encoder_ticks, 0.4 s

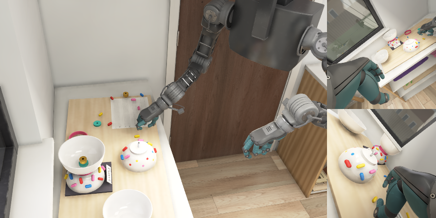R joints -11 13 -10 113 -25 -63 31, 481 -302 73, 14 -28 -95, 95 -23 20, 20, tips 16 22 106, 17 72 108, 6 43 74, -10 40 66. L joints 32 51 -22 115 66 -79 -2, 518 242 313, 0 0 -100, -77 64 0, 40, tips 15 -19 125, 23 -74 125, 6 -74 125, -10 -40 66. Torso joints 458. Base. Camera 1408 492 1183, -62 -46 -63, -62 78 4
1922,2201,1933,3331,1763,1335,2399,20,16,22,106,17,72,108,6,43,74,-10,40,66,2409,2632,1793,3359,2804,1150,2022,40,15,-19,125,23,-74,125,6,-74,125,-10,-40,66,458,0,0,2048

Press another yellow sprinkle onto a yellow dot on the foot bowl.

1966,2186,2017,3273,1877,1253,2527,20,17,22,106,16,72,108,6,43,74,-10,40,66,2409,2633,1794,3359,2804,1149,2022,40,15,-19,124,23,-74,125,6,-75,125,-10,-40,66,458,0,0,2048
